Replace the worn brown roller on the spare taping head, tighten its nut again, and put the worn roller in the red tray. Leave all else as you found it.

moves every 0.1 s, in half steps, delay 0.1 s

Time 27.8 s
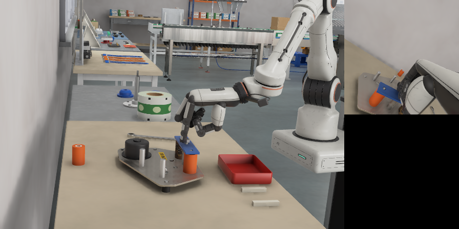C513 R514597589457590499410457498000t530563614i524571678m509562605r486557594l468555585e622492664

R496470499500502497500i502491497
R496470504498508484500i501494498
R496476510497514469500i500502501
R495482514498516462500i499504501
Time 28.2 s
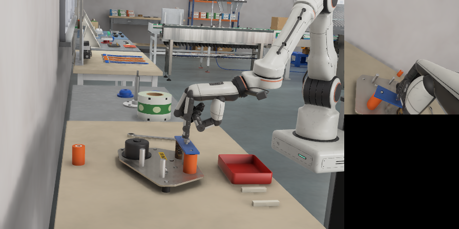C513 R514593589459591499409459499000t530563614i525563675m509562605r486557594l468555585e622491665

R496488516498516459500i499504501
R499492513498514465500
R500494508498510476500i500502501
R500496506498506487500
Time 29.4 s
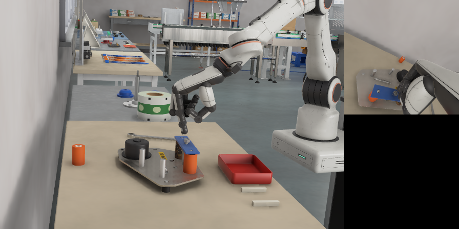C513 R515590592495600500401495515000t530563617i524572678m509562605r486557594l468555585e617493664

Rt493427531i500547495
Rt497455506i501526494
Rt500483497
hold
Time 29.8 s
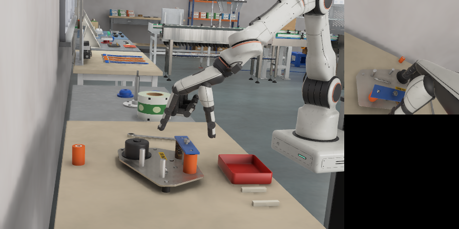C513 R515590592495600500401495515092t521489677i521643678m509562605r486557594l469555585e617493664

Rt500496499
R503498503500498500500t500507501i500496501
R503500503500494500500t500513501i500490501
R501500504500492500500t500513501i500489500
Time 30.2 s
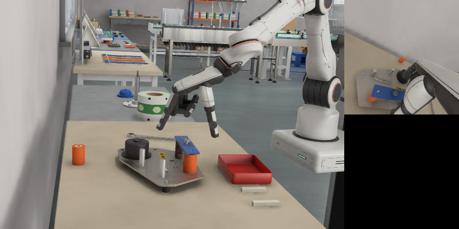C513 R515590592495600500401495515098t522484675i522645677m509562605r486557594l469555585e618493664

R500500503500490500500t500509500i500492499
R500500503499490499500i500492499
R501500504499490499500i500489500
R501500504500488500500t499502498i499488500
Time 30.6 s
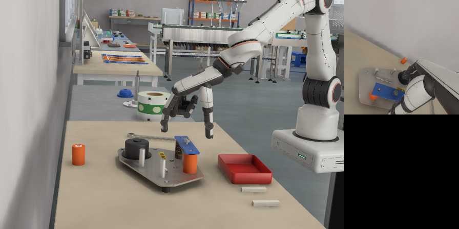C513 R515591592495600500400495507074t522501678i522630678m509562605r486557594l469555585e618492666

R501502504500488500500t500508500i500488500
R500502503500488500500t500513500i500488494
R500500503499488499500t500512500i500488488
R501500504499490499500t500511500i502488480
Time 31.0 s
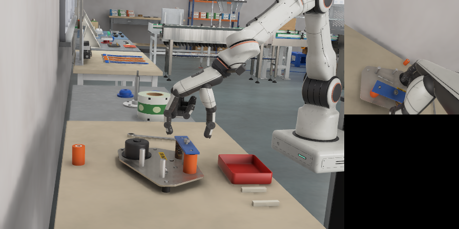C513 R515592593495600500400495498059t522508677i521613677m509562605r486557594l469555585e618492667

R501500504499492499500t500510497i502489484
R503500503500494500500t500510490i502490491
R503498503500496500500t501511482i501497498
R501502501t501510481i500495500
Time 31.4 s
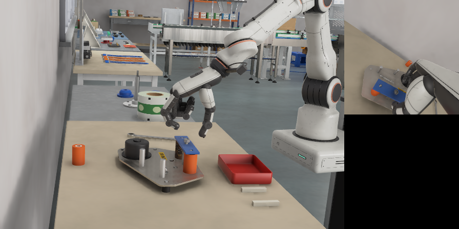C513 R515592593496600500400496492039t522520675i523599657m509562605r486557594l469555585e619491668

R500514503500498500500t501511488i500497500
R500528503t500504495i500495500
R501534501i501495500
R503532503t501500499i501495500
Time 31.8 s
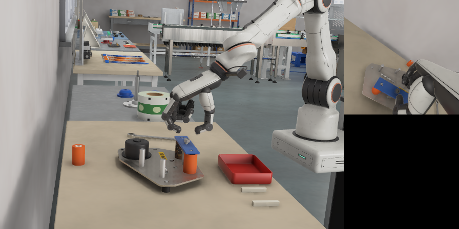C513 R515596593496600500401497490021t523535655i524593656m509562605r486557594l469555585e618492668

R503528503t501502500i501495500
R501520504t501507500i500495500
R500508503i500495500
Rt500506500i500495500
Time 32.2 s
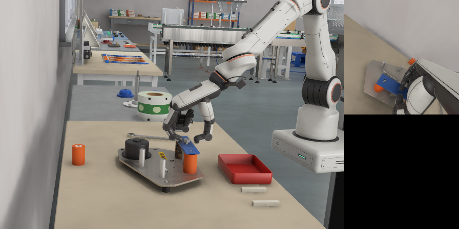C513 R515602593497600500401497490016t524537655i525587657m509562605r486557594l469555585e616493666

Rt500504500i500495500
Rt500504500i500495500
Rt500504500i500500499
Rt500505500i500501499
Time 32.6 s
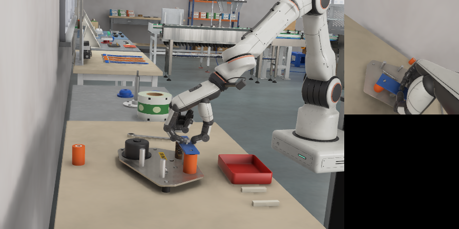C513 R515602593496600500401496490007t524544655i525583657m509562605r486557594l469555585e616493666

Rt500505500
Rt500505500
Rt500501499i500498499l501501499
Rt501502498i501495498m500500497r500500497l501501497
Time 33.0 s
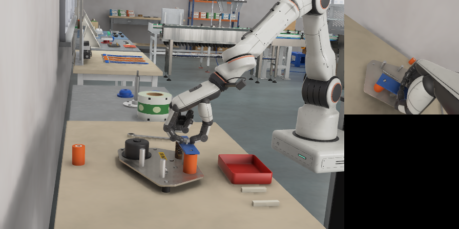C513 R515603593496600500401496490003t524548655i525584657m509562605r486557594l469555585e616493666

Rt501505497i501492497m500499495r500500496l501501496
Rt501506497r500500496l501501496
R501498501500498500500t501507497i501493497m500500495r500500496l501501496
R501498501500490500500m500500495r500500496l501501497
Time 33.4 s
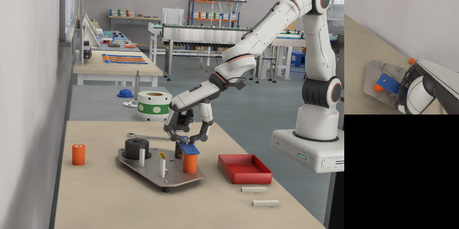C513 R515603593496600500401496490002t524549654i526582656m509561601r486557590l470556581e616493666

R501498501499478499500t501507498r500501496l501501497
R501496501499466499500m500500496r500501496l500501497
R501496501499460501500t501506498m500500496r500501496l500501497
R501496501499464501500
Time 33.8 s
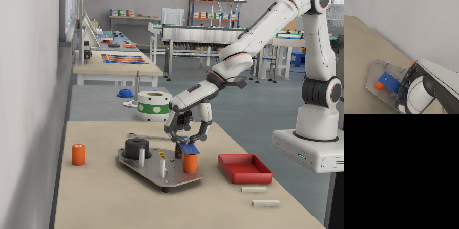C513 R515603593497600500403497474001t524549654i526582656m509561596r486558585l470558577e616492668

R501496501499470499500m500501496r499501496l500501497
R501496501499472499500
R501496501497472500500
R501498501497472500500m500502498r500502498l500500499
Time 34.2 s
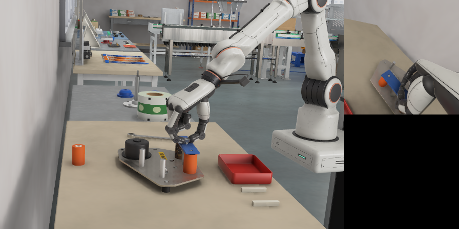C513 R514603593497600500411497454002t524549654i526582656m509562591r486559581l469559574e615492670

R501498501499472499500
R501498501500472500500
R501498501499470501500
R501496501497468500500
